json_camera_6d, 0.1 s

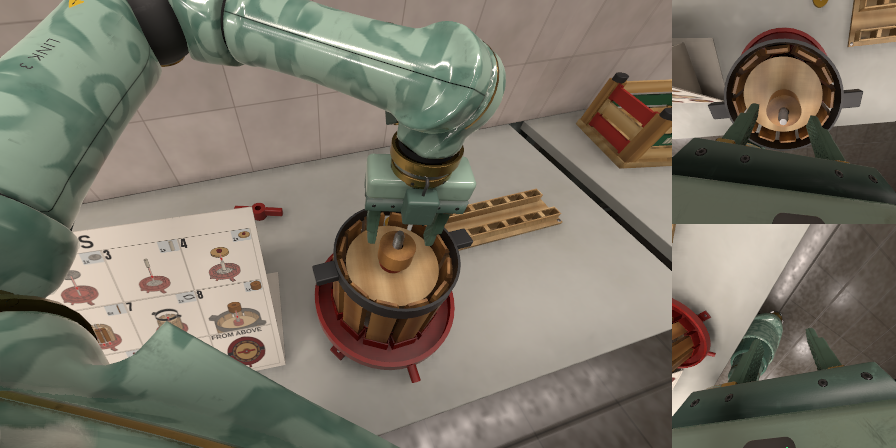R 435 143 305, 0 62 79, 90 35 -27, 60. L 89 14 412, 0 62 79, 100 4 -3, 68. Base. Head 25 52. Camera 1433, 0 -62 -79
{"right": {"position": [0.435, 0.143, 0.305], "rotation": [0.437, -0.708, 0.555, 0.900, 0.345, -0.268], "gripper": 0.060}, "left": {"position": [0.089, 0.014, 0.412], "rotation": [0.047, -0.787, 0.615, 0.999, 0.039, -0.027], "gripper": 0.068}, "base": [0.000, 0.000, 0.000], "head": [0.444, 0.906]}

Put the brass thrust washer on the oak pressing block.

{"right": {"position": [0.435, 0.143, 0.305], "rotation": [0.437, -0.708, 0.555, 0.900, 0.345, -0.268], "gripper": 0.060}, "left": {"position": [0.096, -0.020, 0.408], "rotation": [-0.031, -0.787, 0.616, 1.000, -0.023, 0.021], "gripper": 0.068}, "base": [0.000, 0.000, 0.000], "head": [0.441, 0.906]}
